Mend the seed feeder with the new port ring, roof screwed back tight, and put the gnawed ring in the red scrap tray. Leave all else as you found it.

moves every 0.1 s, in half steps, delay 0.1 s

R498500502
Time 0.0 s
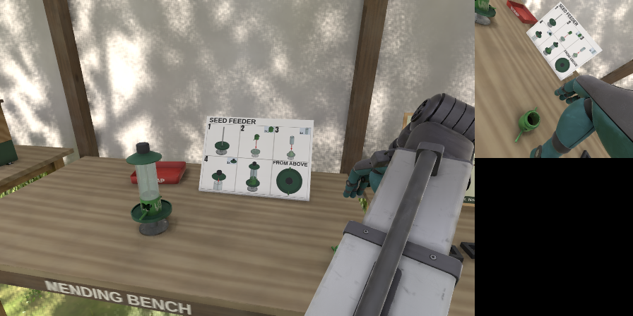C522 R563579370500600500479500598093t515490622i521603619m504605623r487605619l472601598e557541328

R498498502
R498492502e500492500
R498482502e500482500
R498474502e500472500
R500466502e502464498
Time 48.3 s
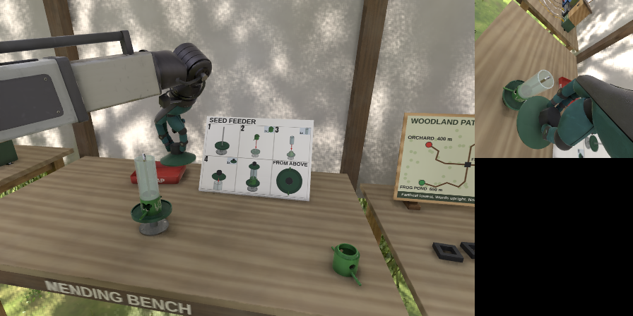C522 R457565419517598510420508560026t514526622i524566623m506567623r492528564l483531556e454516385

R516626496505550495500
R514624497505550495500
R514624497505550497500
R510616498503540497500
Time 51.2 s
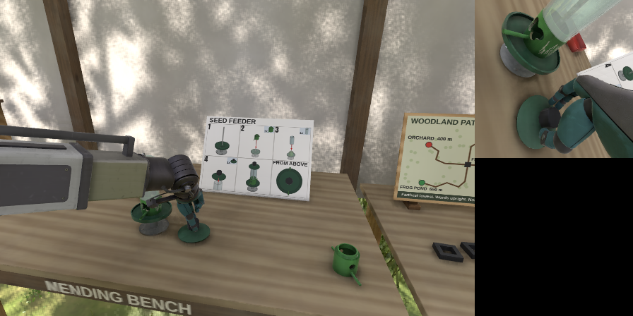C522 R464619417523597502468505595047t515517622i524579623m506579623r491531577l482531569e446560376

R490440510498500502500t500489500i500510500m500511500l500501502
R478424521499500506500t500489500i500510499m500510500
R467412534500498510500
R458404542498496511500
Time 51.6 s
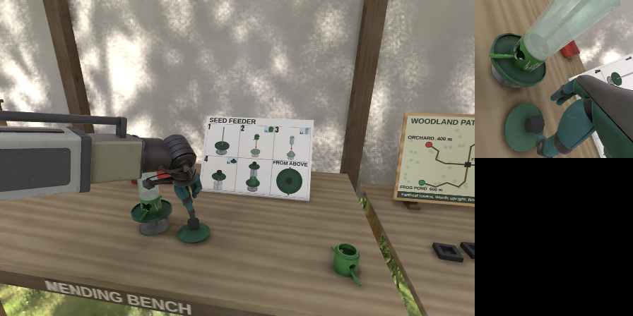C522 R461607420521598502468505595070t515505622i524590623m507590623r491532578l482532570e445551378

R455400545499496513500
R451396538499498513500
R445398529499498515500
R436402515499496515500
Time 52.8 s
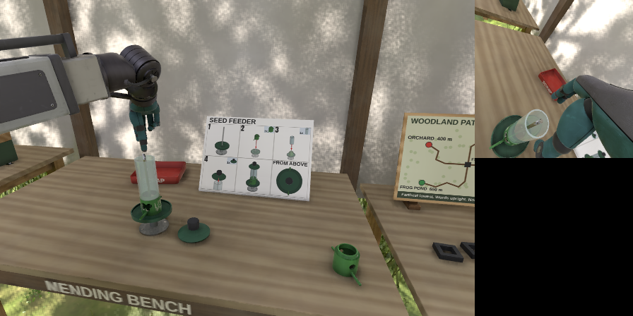C522 R432562427500600500463500593077t515501622i524593622m507594623r491532578l482532570e430515384

R500516502
R498534502
R499544504
R497548505498500502500
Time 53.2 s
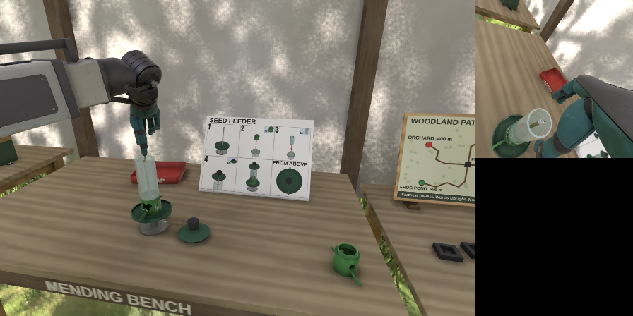C522 R432566427500600500462500593077t515501622i524593622m507594623r491532578l482532570e430520384

R499546504
R498542502t500501500i500498500m500499500
R498536502t500505500i500495501m500495500
R498530502t500508500i500492501m500492500
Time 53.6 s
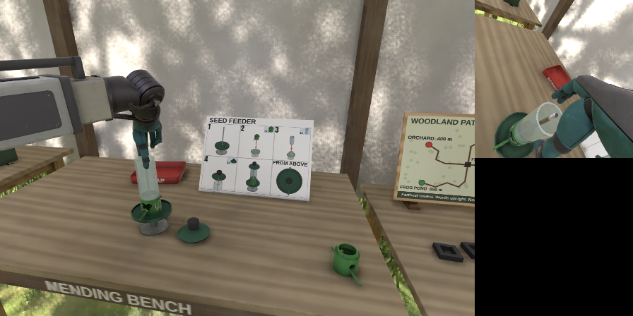C522 R432575427499600500462500593077t515501622i524593622m507593623r491532578l482532570e430526384

R500516502t500510500i500490501m500489500
Rt500510500i500489500m500489500
Rt500508500i500490500m500489500
Rt500506500i500492500m500489500
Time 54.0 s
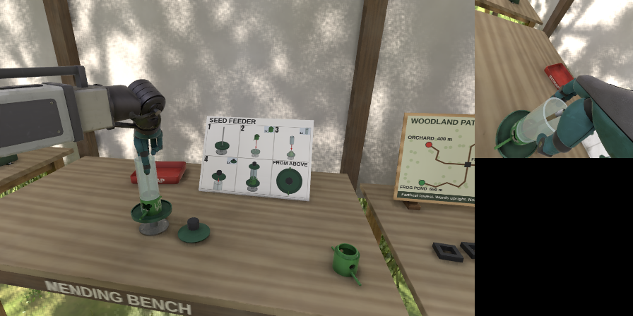C522 R432579427499600500462500593056t515511622i524582623m506582623r491532578l482532570e430529384

Rt500494500i500504500
Rt500503500i499500500m500498499r500499498l501500499
Rt501513498i499496499m500497498r500499496l501499497
Rt501521497i499491499m500496498l502499496
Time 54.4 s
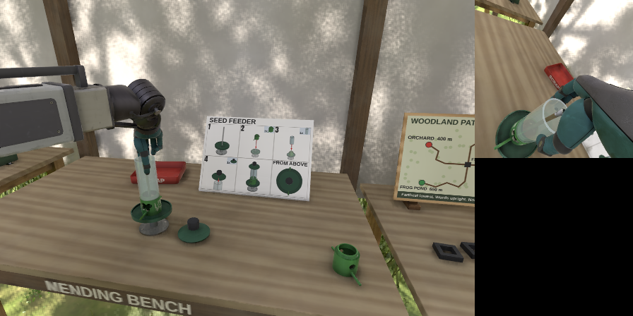C522 R432579427499600500462500593053t515510622i523580623m507576623r491531578l482532570e430529384

Rt501517497i500493499m499493498r500499496l502499496
R498490502t501518497i500489499m499487498r500499496l502500496
R498470502r500499496l501499496
R498446502r500499496l501499496
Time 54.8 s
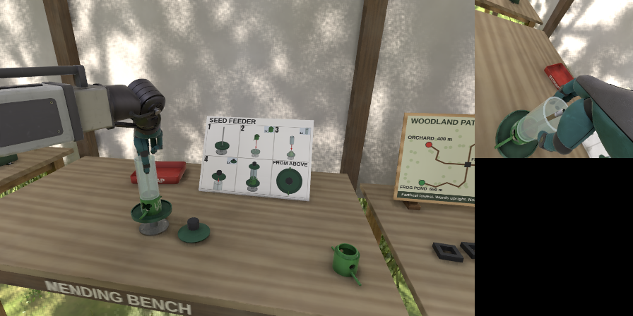C522 R432578427499600500462500593049t515514622i524578623m506577623r492530574l483531565e430528384

R498418502r500499496l501499496
R500400502
R500392502t500518496m500489497r500499496l500500498
R499394504
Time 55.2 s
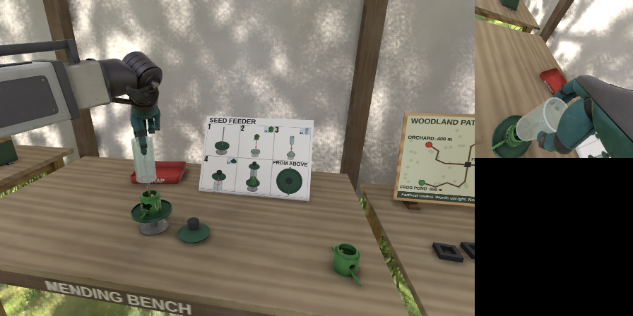C522 R432562427499600500463500593049t516513622i524577623m506576624r492529570l484530560e430515384

R499402504r500499496l500501499
R504420509
R514448524r500500496l500501499
R523482538
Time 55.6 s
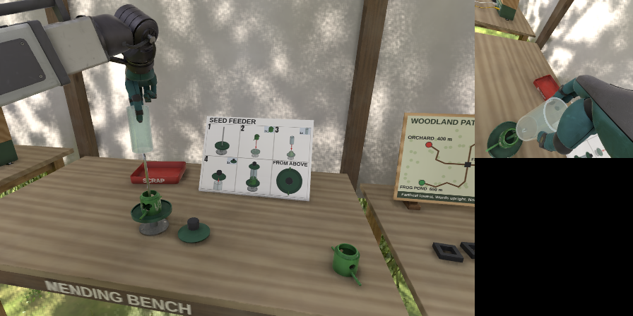C522 R432541428500600500462500593049t515513622i524577623m506576624r492528567l483530558e431498386

R530518549
R532550552
R532580552i498490499r500500497l501500500
R533600554500502498500
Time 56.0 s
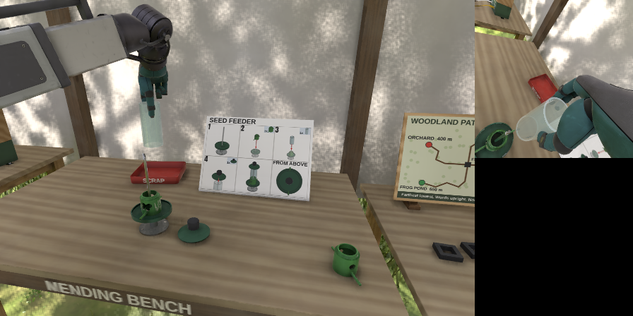C522 R438543437499600499462500593049t515513622i524577623m506576624r492528565l483531557e437499395

R533610556
R533612556
R533612556
R533610556
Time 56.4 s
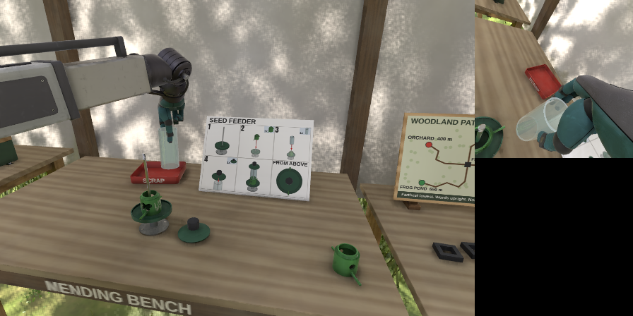C522 R447569450499600499463501593049t515513622i523577623m506576624r492528564l483531556e446523409

R533610556502502498500
R530608549
R521600536
R511586522
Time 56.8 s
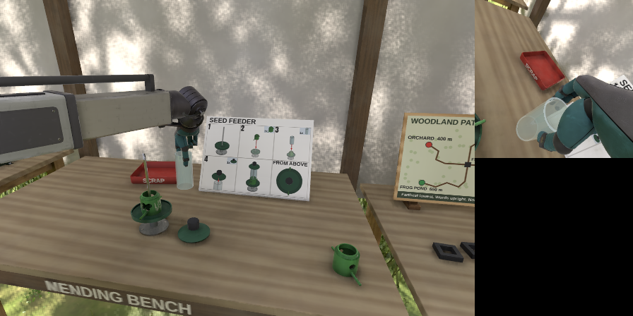C522 R454592461499600499464501593049t515513622i523577623m506576624r492528564l483531556e452542418

R502566510
R498546502
R498530500
R498518500
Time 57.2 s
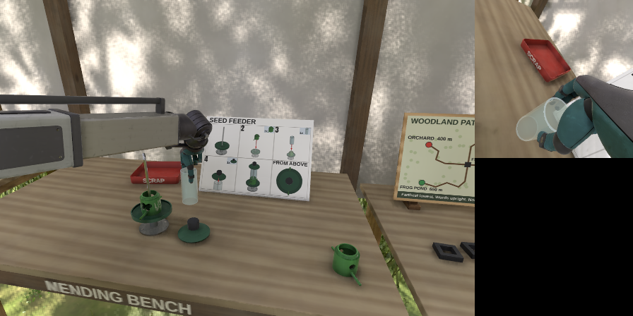C522 R455605462500600499464501593049t515513622i523577623m506576624r492528564l483531556e453552419

R498508500
hold
hold
Rt499515497i499492499m501491497
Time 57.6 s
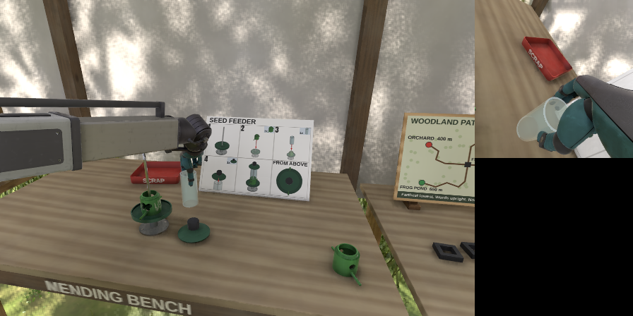C522 R455606462500600500464500593049t515513622i523578623m506577623r492528564l483531556e453553419

Rt500506499i500497500m500496499r500500499
Rt500499500i500501500m499500500r500500501l501500500
Rm499500500r499500500l499500500
Rt500499500m500501500r500500499l499500500
Rt500499500i500501500r500500499l500500501
Rt500497500i500502500m500503500l501500500
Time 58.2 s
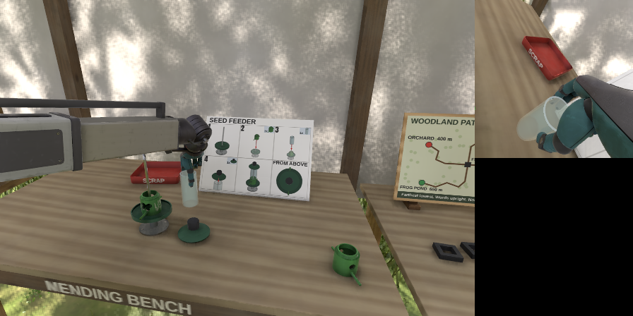C522 R455607462500600499464501593053t516511623i524580623m506578623r492528564l482531556e453553419

Rt500494499i500507500m500507500r500500503l501500502
Rt499494499i500508500m500509500l500500508
Rt499498500i500506500r499502508l500500507
Rt499501500i500502500r499501506l499501510
R500482500t500499501i500503500m501504500l500501506
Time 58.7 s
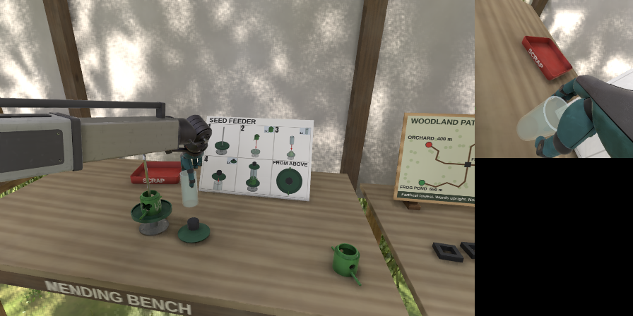C522 R455607462500600499464501593067t515506622i524588623m506587623r492529569l483530561e453553419

R500462500t500494500i500506499m501507500r500501503l500501505
R498448500i500506499r500501503
R497440497498500502500i500504499r500501503
R493448479495502513500r500501503l500501502
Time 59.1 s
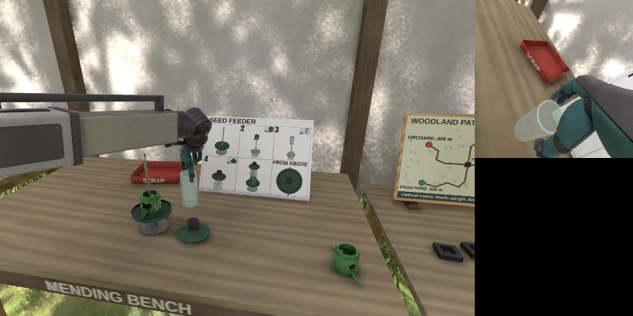C522 R455600462500600499464501593076t515502622i524593622m507593623r492530575l482531567e453547419

R488464458491504525500l500501502
R481478433486504538500l500501503
R476486411482506549500
R474490405481506553500l500500501
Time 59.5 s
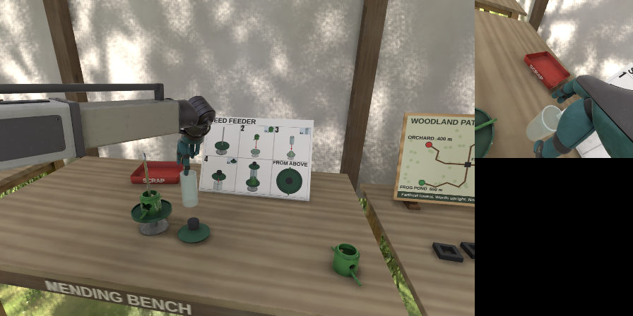C522 R452591453483598494466500594079t515501622i524594622m507594623r492531578l482532570e456541413

R475492409483506551500
R480494431487504540500
R485496454490502527500
R493500477493500516500
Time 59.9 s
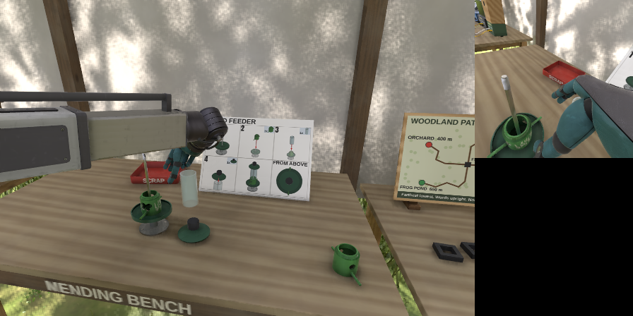C522 R446589434451586485470499595079t515500622i524594622m507594623r492531579l482532570e463545399

hold
hold
hold
R487516499
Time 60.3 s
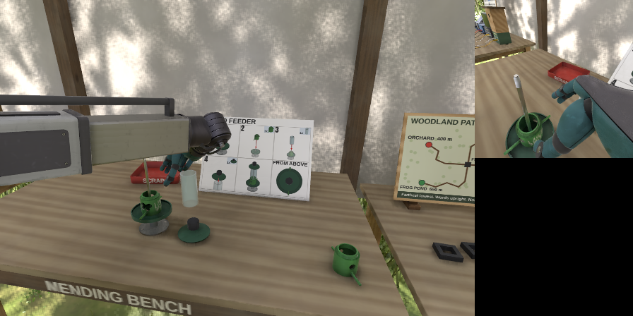C522 R445588431445582483470499595079t515500622i524594622m507594623r492531579l482532570e465547398

R474532496498500498500
R468542493
R467546491
R469546491
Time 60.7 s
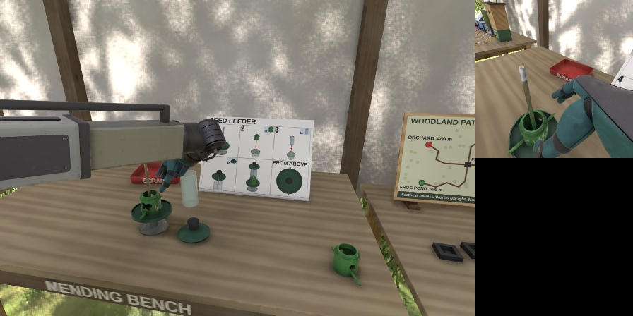C522 R440594430445582482470501595079t515500622i524594622m507594623r492531579l482532570e461551397

R472542492t500502500i500498501m500499500
R474534494t500505500i500495501m500496500
R479528497t500509500i500492501m500492500
R487516499t500511500i500490501m500490500
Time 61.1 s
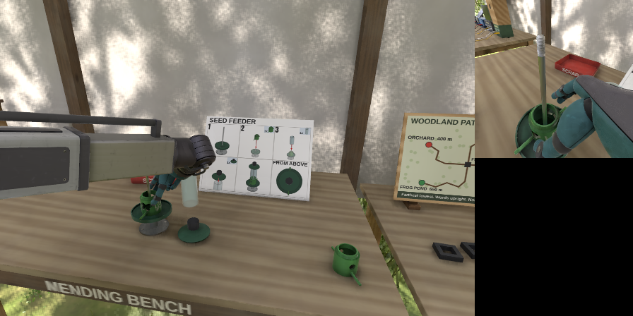C522 R434603428445582482470500595076t515502622i524592622m507593623r492531579l482532570e455559394

Rt500510500i500489500m500489500
Rt500507500i500489500m500489500
Rt500497500i500490500m500489500
Rt500493500i500501500m500497500
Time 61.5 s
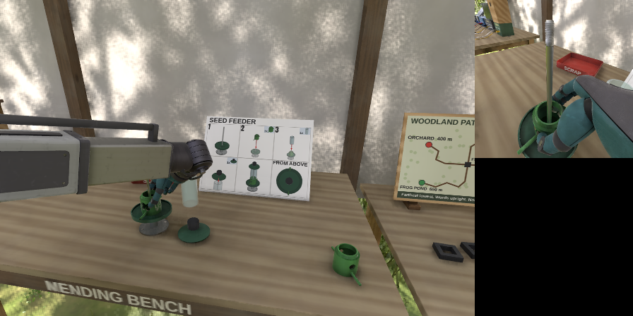C522 R433605427445582482470500595054t515511622i524580623m507580623r492531579l482532570e454561394

Rt501504500i500499500m500498499r500500498l501500499
Rt501513499i499496500m499495498r500499496l501499497
Rt501519497i499491499m499491497l502499496
R498498500r500499496l502499496
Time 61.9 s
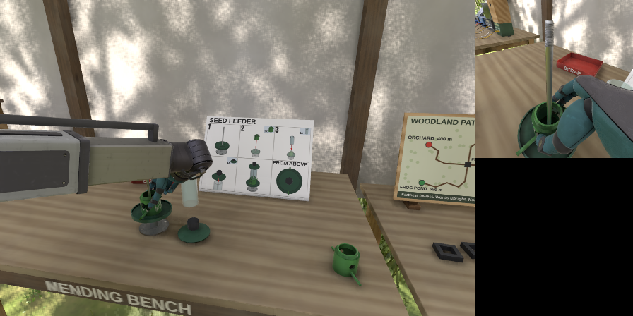C522 R433605427445582482470501595052t515511622i524578623m506578623r492531576l482532568e454561394

R498480502t500519497i499487499m500487497r500499496l502500496
R498456502t500518497i499487499m500486497r500499496l501499496
R498430502r500499496l501499496
R498410502m500487497r500499496l501499496
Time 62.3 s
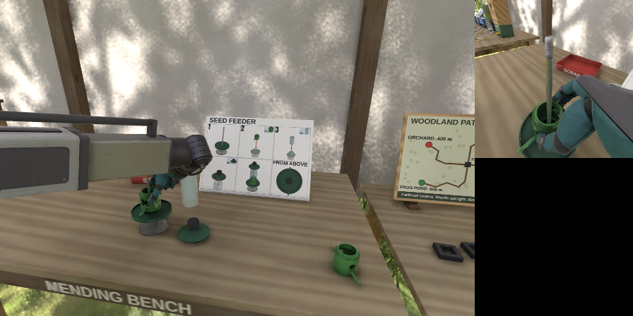C522 R433601427445582483470501595051t515511623i524577623m506577623r492530573l484531564e454557394

R500396502m500488497r500499496
R498392502r500499496l500500498
R498392502r500499496l500500498
R499394504
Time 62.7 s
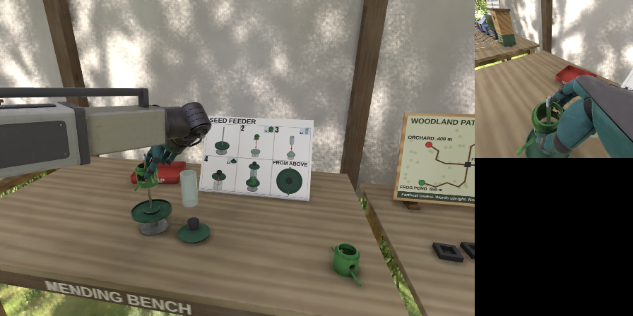C522 R433579427446582483470501595051t515511623i524577623m506577623r492529569l484530560e453538394

R499400504r500500496l500501499
R498410509500502502500
R493438522500506502500
R489470541498512502500
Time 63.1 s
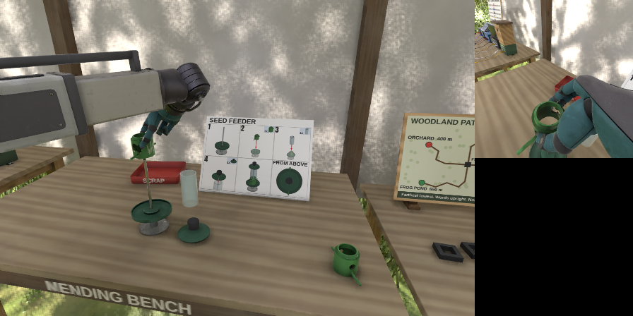C522 R433558428446582483471501596051t515511623i524577623m506577623r492528566l483531557e453521394

R486506565498520500500r500501497
R480530584500526500500
R476544600502530500500
R473552609502534500500
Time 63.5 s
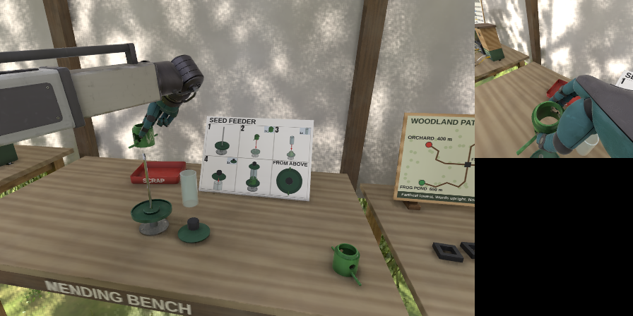C522 R430557441443582490484501599051t515511623i524577623m506577623r492529564l483531557e449520401

R474556611500536500500
R473558609500536500500
R473558609502536498500
R473560607502536498500
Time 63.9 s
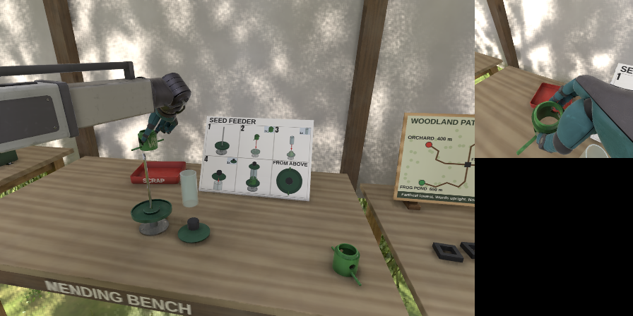C522 R425568465442581503508502600051t515511623i524577623m506577623r493529564l483531557e440529415

R473564607502538498500
R473566605502538498500
R474568602502536498500
R474570602502536498500
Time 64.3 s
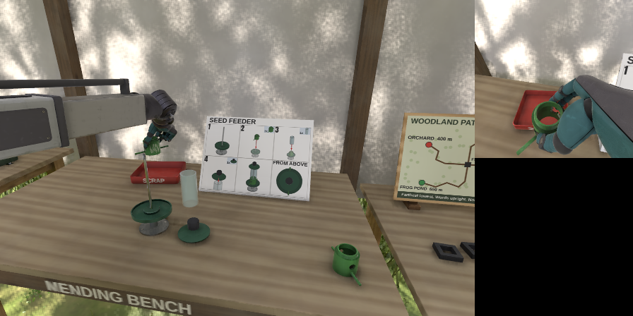C522 R419582488445582518534502594051t515511623i524577623m506577623r493529564l483531557e428540430

R474572602502536500500
R473568598502534500500
R477564587502530498500
R481560570502526498500
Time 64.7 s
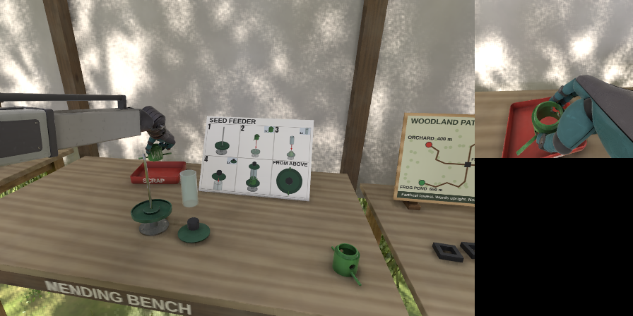C522 R414598513452582532558502581051t515511623i524577623m506577623r493529564l483531557e414556451

R489552541502516498500
R494542518500508498500
R497524505
hold
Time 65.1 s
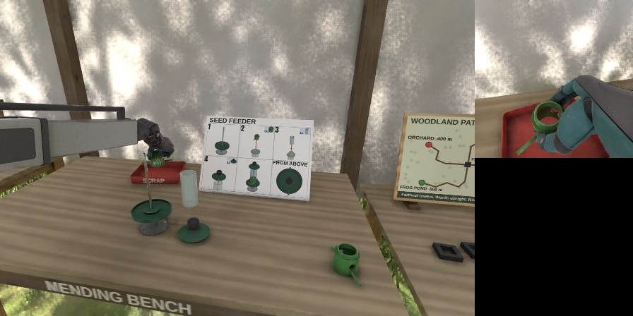C522 R412608521456582537566502575051t515511623i524577623m506577623r493529564l483531557e409564456

hold
hold
hold
R502518502
R502536502498500502500
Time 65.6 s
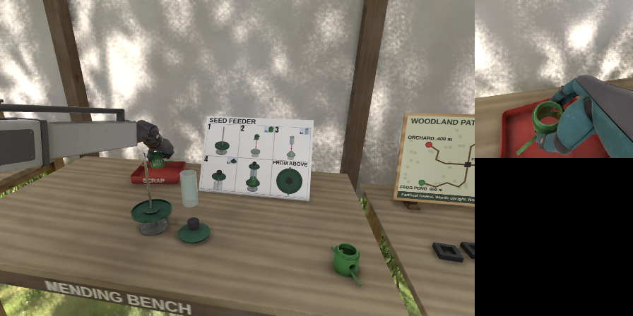C522 R412609521457582537566501575051t515511623i524577623m506577623r493529564l483531557e409565456

R500544502
R500540502497500503500
R500530500
R500520500
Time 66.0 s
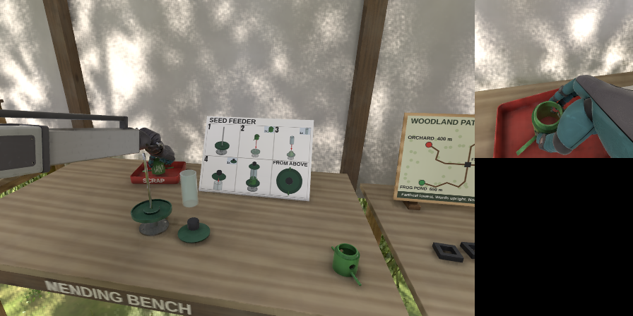C522 R412617521455582536566503575051t515511623i524577623m506577623r493529564l483531557e410571457

R500510500
hold
hold
hold
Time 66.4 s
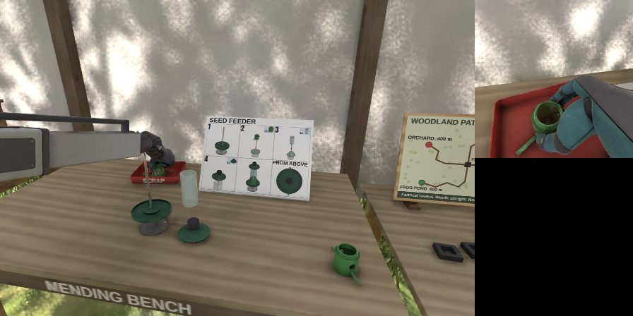C522 R412619521455582536566504575051t515511623i524577623m506577623r493529564l483531557e411573457

Rt500510499i499494500m500494499r500500499l501500500
Rt499500500i499500500m499500500r500500499l500500499
Rt500499500i500501500m500501500r499500500l500500501
Rr499500500l500500501
Rt500499500i500501500m500501500r500500501l500500501
Ri500501500m500501500r501500500
Rt500495500i500505500m500505500
Rt500493499i500510500m500509500r499500503l500500506
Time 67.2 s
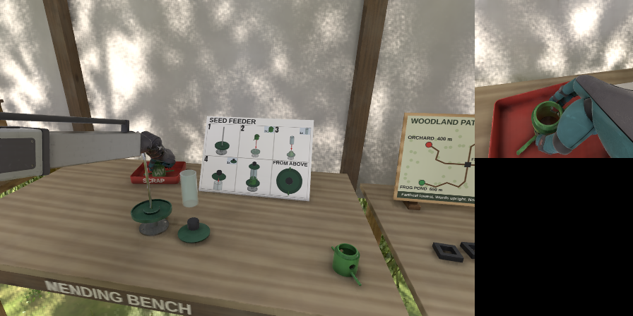C522 R412619521455582536566504575056t515509623i524579623m506579623r493529565l482531557e410573457

Rt500495499m500509500r499501510l500500505
Rt500500499l500501509
Rt500503500i500501500r499501506l500501504
Rt500503500r499502505l500502507
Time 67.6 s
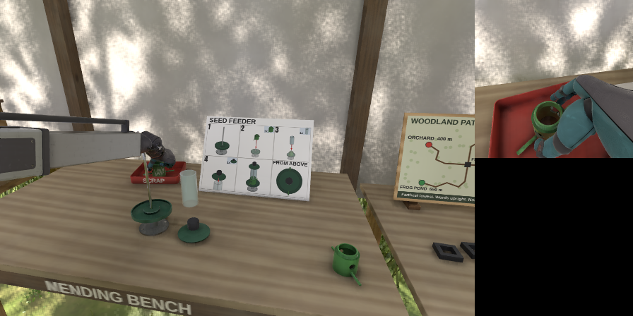C522 R412619521455582536566504575071t515503622i524589623m506588623r492529573l482531563e410573457

R503490497t500497500i500505499m500505500l500501505
R512474491t500495500i500506499m500506500
R523460483
R528452477l500500502
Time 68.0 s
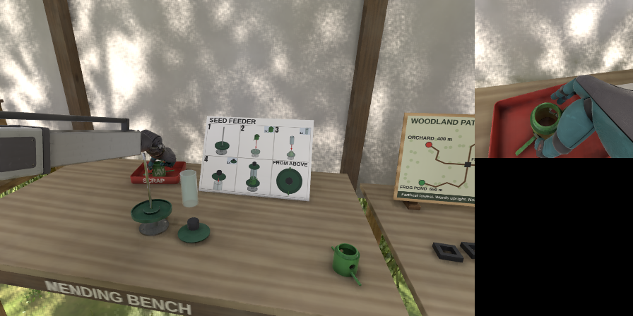C522 R414617520455582536566504575075t515503622i524592622m506592623r491531578l482532569e412571456

R533450472500502500500
R538452467500506500500
R549458452500512500500
R565464434500522500500
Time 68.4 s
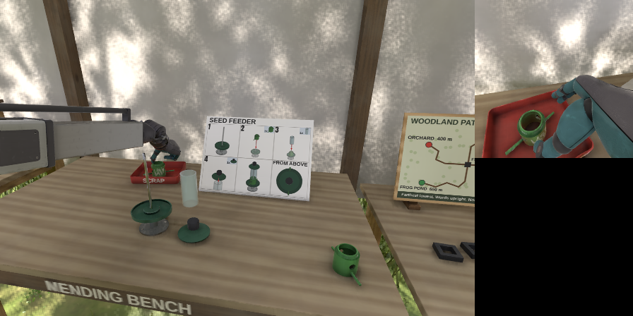C522 R421606514456582537568504573079t515500622i524595622m506594623r491532578l482532570e417562450

R576468419500528498500
R579470414500532498500
R582470411500532500500
R582470411500532500500
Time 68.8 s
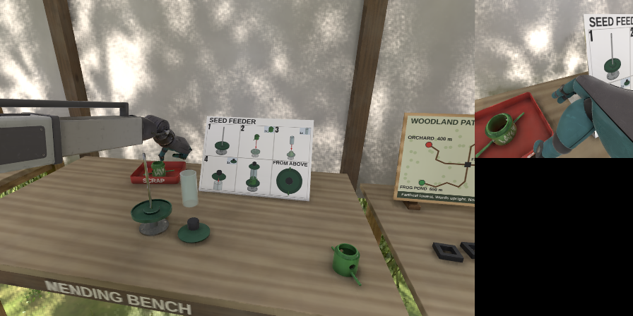C522 R436599497464582545581503559079t515500622i524595622m506595623r491532578l482532570e423555434

R582470411500532498500
R582474411500532498500
R584480411500534498500
R584486411500534498500
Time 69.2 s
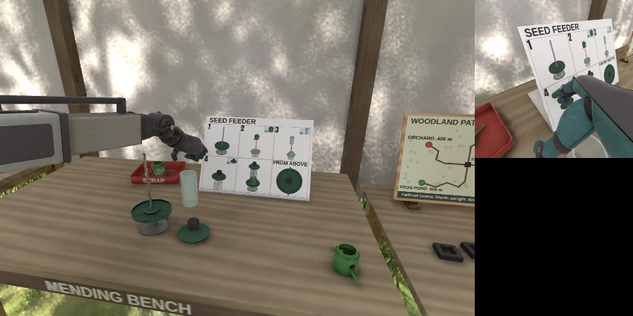C522 R455593478476582552592503538079t515500622i524595622m506595623r491532578l482532570e429549417

R586490409500534498500
R584496411498532500500
R584502411498532500500
R584508411500534498500
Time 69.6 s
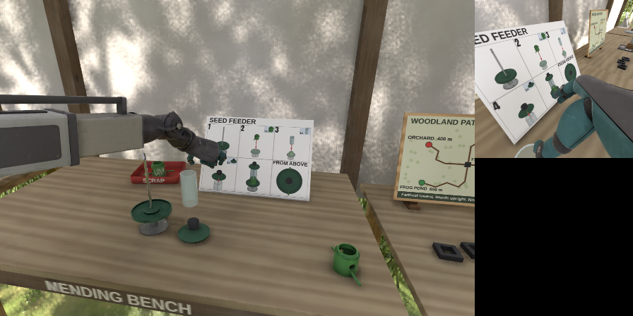C522 R476590456491582557599503512079t515500622i524595622m506595623r491532578l482532570e439547400

R584514411500534498500
R585516413498532498500
R586518411498534498500
R584518411498534498500
